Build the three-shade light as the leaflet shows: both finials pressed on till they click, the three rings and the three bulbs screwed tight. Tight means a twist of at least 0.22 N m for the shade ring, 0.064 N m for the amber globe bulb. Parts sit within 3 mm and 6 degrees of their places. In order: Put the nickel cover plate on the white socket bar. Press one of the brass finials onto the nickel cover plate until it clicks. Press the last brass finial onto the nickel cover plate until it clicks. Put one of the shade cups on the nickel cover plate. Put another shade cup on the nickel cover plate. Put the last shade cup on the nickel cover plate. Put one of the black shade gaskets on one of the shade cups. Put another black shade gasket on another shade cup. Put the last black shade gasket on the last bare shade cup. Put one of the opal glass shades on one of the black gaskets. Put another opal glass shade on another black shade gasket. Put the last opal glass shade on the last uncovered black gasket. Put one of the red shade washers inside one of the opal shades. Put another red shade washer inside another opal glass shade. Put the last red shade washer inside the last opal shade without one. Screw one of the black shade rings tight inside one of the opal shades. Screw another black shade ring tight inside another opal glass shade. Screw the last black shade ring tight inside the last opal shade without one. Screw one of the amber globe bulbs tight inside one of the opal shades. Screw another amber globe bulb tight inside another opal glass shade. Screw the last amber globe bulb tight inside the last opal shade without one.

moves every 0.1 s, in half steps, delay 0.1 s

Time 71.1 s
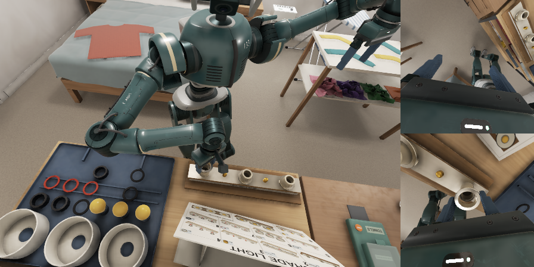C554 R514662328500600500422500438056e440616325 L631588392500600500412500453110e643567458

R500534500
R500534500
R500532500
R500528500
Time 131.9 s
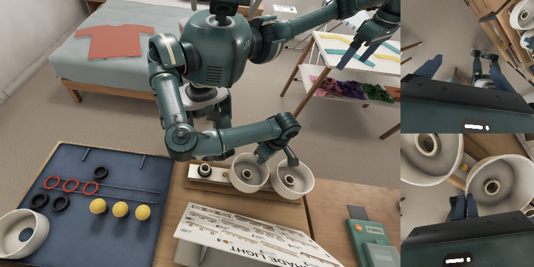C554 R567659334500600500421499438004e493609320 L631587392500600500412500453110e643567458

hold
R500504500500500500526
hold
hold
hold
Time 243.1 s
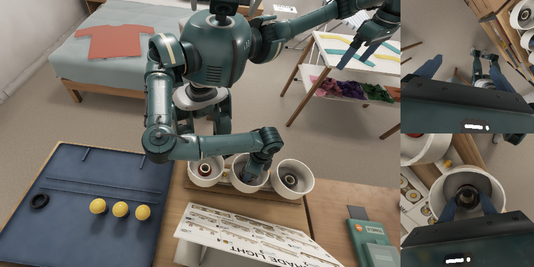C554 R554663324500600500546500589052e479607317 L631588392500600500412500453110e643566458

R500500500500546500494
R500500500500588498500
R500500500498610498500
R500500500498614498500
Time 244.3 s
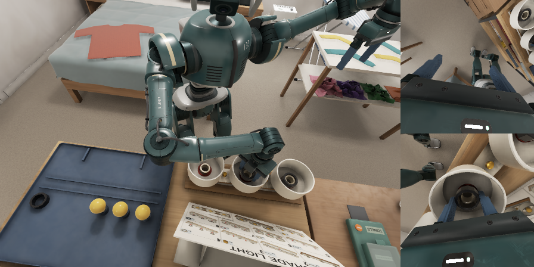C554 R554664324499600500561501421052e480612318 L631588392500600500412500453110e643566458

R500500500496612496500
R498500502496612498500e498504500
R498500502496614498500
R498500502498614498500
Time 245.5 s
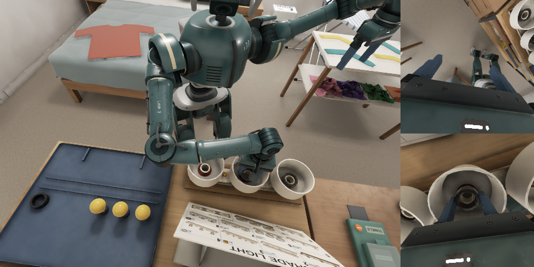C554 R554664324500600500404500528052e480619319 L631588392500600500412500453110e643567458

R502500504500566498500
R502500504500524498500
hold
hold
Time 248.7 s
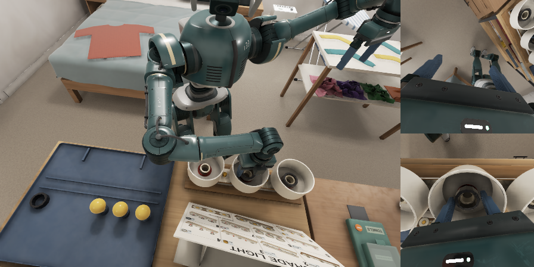C554 R554664324500600500595500531060e479609317 L631588392500600500412500453110e643567458

R500498500500390500500
R500500500502390502500
R500500500502398502500
R500500500500436500500
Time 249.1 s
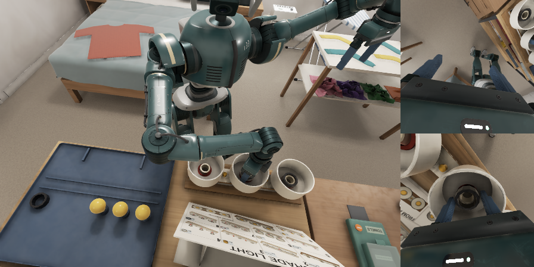C554 R554664324500600500552500585060e479608317 L631588392500600500412500453110e643567458

hold
hold
hold
R500500500500500502487
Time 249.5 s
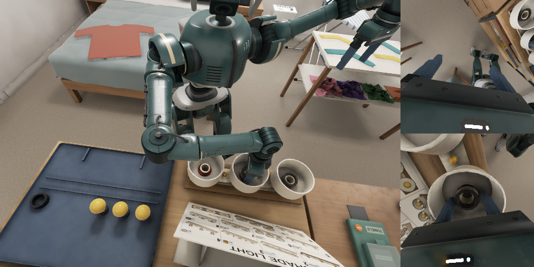C554 R554664325500600499526500597060e479607317 L631588392500600500412500453110e643567458

hold
R500500500500500500500
hold
R502500500500526500500
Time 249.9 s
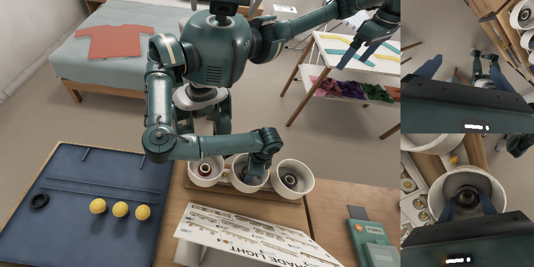C554 R554664324500600499526501597052e479607317 L631588392500600500412500453110e643567458

R502500500500570498494
R502500500498600498500
R500500500498612498500
R500500500498614498500
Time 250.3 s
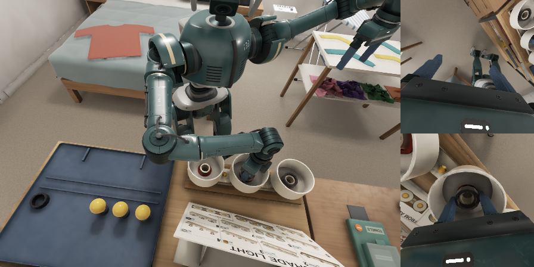C554 R554664325500600500572500570052e480608317 L631588392500600500412500453110e643567458

R500500500498614498500
R500500500498612498500
R500500500498612498500
R500500500498614498500
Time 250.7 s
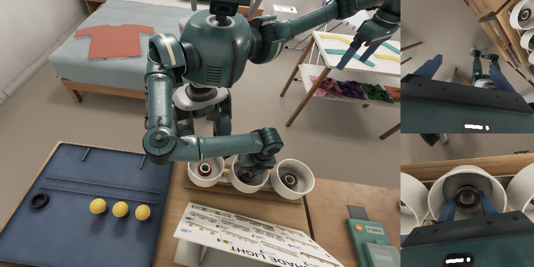C554 R554664325500600500600500493052e479610317 L631588392500600500412500453110e643567458

R500500500498614498500
R500500500498614498500
R500500500498614498500
R498500500496614498500
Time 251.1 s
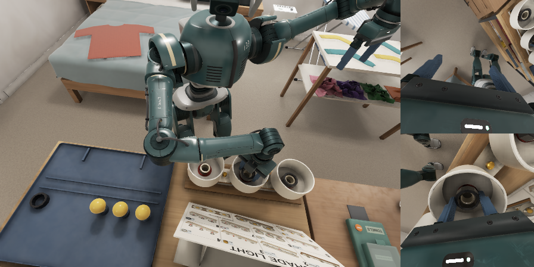C554 R554664324499600501561501421052e480612318 L631588392500600500412500453110e643567458

R498500500496612498500
R498500500496612498500
R498500502496614498500e498502500
R498500502496614498500
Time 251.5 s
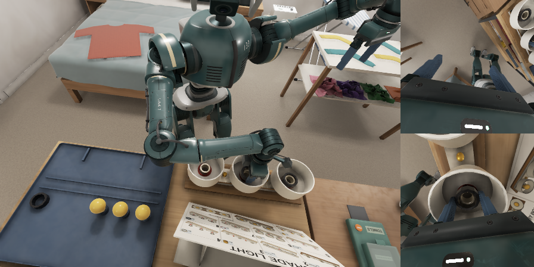C554 R554664324500600501483501401052e480614318 L631588392500600500412500453110e643567458

R498500502496614498500
R498500502498612500500
R498500502498612500500
R500500504498614500500
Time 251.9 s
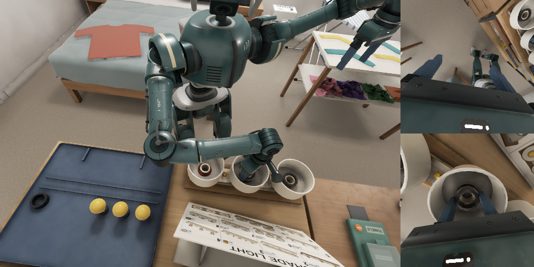C554 R554664324500600500415500447052e479615318 L631588392500600500412500453110e643567458

R500500504498614500500
R500500504498612498500
R500500504498612498500
R500500504500612498500
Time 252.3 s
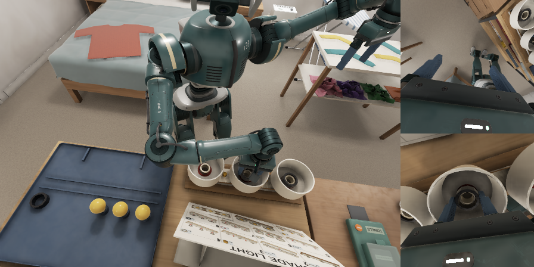C554 R554665324500600499404500528052e480618319 L631588392500600500412500453110e643567458

R502500504500614498500
R502500504500588498500
R502500504500544498500
hold
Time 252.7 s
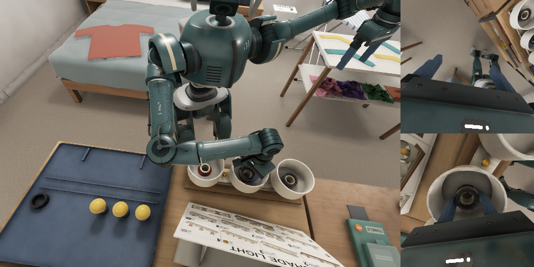C554 R554665324499600500444499583052e481621320 L631588392500600500412500453110e643567458

hold
R502500504498498498514
R502500504498498498508
hold
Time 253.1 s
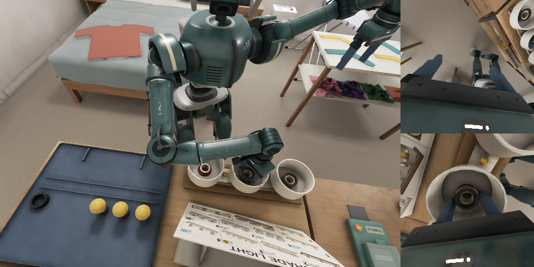C554 R554665325499600500446500584060e481621320 L631588392500600500412500453110e643567458

hold
R500500498502492500500
R500500500502456500500
R500500500500416500500
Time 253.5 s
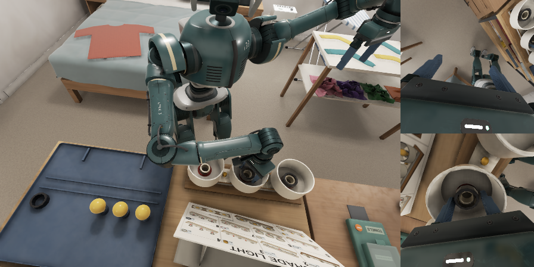C554 R554665324500600500435500576060e480621320 L631588392500600500412500453110e643567458

R500500500500394500500
R500500500502390502500
R500500500502392502500
R500500500500392502500
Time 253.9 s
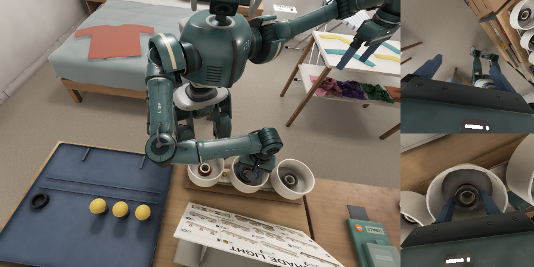C554 R554665325500600500402500517060e480619319 L631588392500600500412500453110e643567458

R498500498500392500500
R500498498502392500500
R500500500502390502500
R500500500500390502500
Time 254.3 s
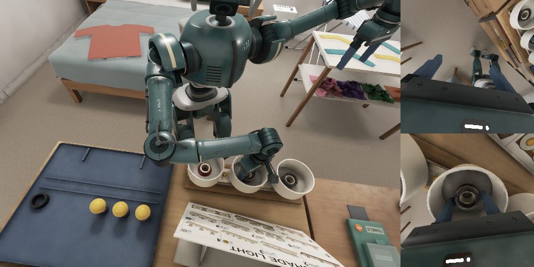C554 R554665324500600500419500441060e479616318 L631588392500600500412500453110e643567458

R500500500500392502500
R500500500502392502500
R500500500502390502500
R500500500502390500500
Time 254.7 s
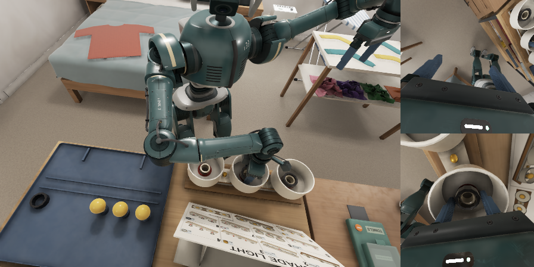C554 R554665325500600500486500401060e480614318 L631588392500600500412500453110e643567458

R500500500502392500500
R500500500500392502500
R500500500500392502500
R500500500502392502500
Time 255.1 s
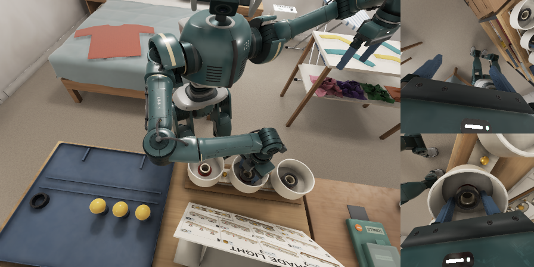C554 R554665325500600499570500428060e480611317 L631588392500600500412500453110e643567458

R500500500502392502500
R500500500502390502500
R500500500502390502500
R500500500502392500500
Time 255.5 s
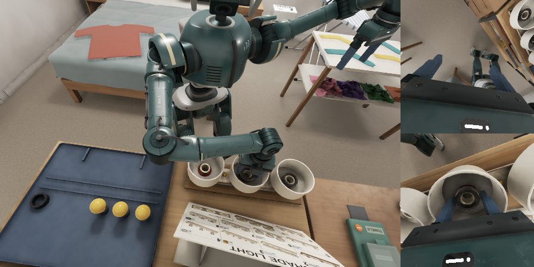C554 R554665325500600500600500491060e480610317 L631588392500600500412500453110e643567458

R500500500502392500500
R500500500500390502500
R500500500500390502500
R500500500502398502500
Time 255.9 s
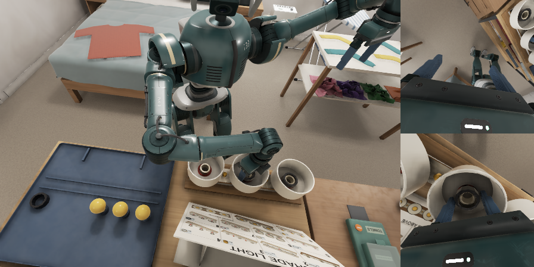C554 R554665324500600499576500565060e479608317 L631588392500600500412500453110e643567458

R500500500500436500500
R500500500500476500500
hold
hold
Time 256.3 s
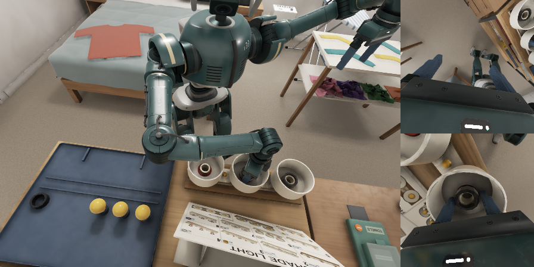C554 R554665325500600500545500589060e479608317 L631588392500600500412500453110e643567458

R500498500500502500487
hold
hold
R500500500
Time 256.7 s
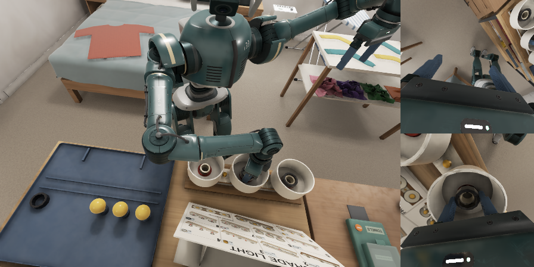C554 R554665324500600500546500589052e479608317 L631588392500600500412500453110e643567458

R500500500500508500500
R500500500500546500494
R500500500498588498500
R500500500498608498500
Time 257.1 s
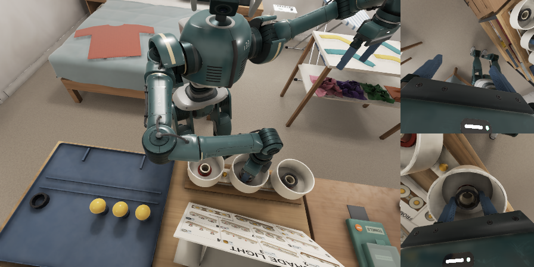C554 R554665324500600500565500576052e479608317 L631588392500600500412500453110e643567458

R500500500498612498500
R500500500498614498500
R500500500498614498500
R500500500498614498500
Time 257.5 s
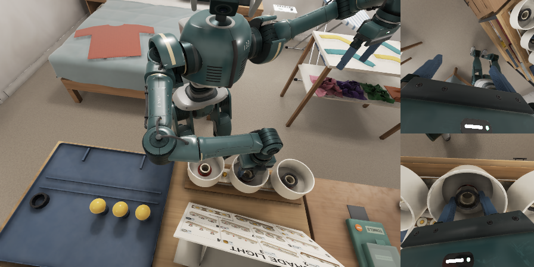C554 R554665324500600500600500504052e479609317 L631588392500600500412500453110e643567458

R500500500498614498500
R500500500498614498500
R500500500498614498500
R500500500498612496500
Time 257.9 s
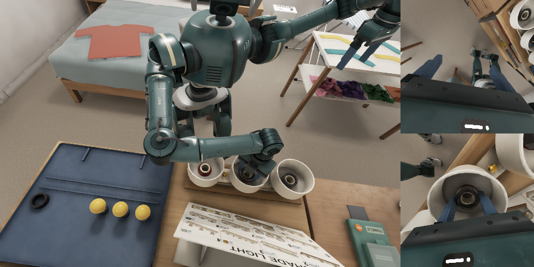C554 R554665324499600500569501428052e480611318 L631588392500600500412500453110e643567458

R500500500498612496500
R500500500496614498500
R500500502496614498500
R500500502496614498500
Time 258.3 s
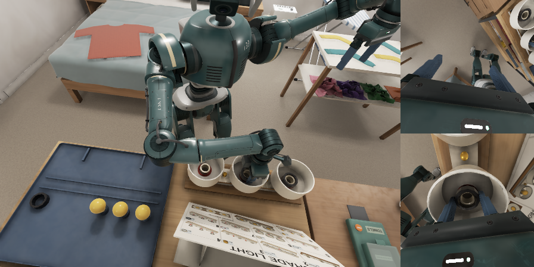C554 R554665324500600501493501400052e480614318 L631588392500600500412500453110e643567458

R498500502498614498500e498502500
R500500502498612500500
R500500502498612500500
R500500502498612500500
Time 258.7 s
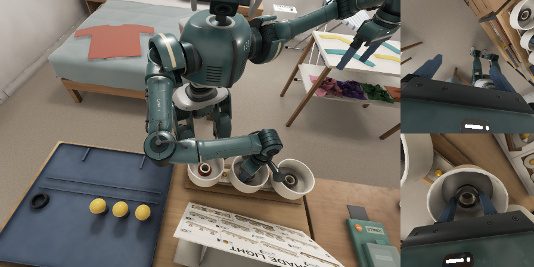C554 R554665324500600501421501438052e479615318 L631588392500600500412500453110e643567458

R500500502498614500500
R500500502496614500500
R500500504498612500500
R500500504498612498500
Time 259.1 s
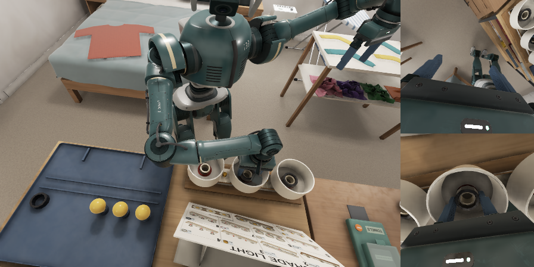C554 R554665324500600500402500518052e480618319 L631588392500600500412500453110e643567458

R500500504498606498500
R502500504500568498500
hold
hold
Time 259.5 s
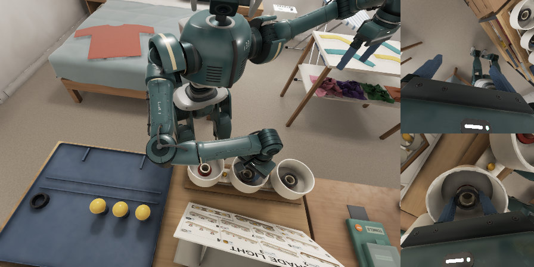C554 R554665324499600500430500571052e480620319 L631588392500600500412500453110e643567458

hold
R502500504500498498514
R502500504500498498508
hold
R500500500
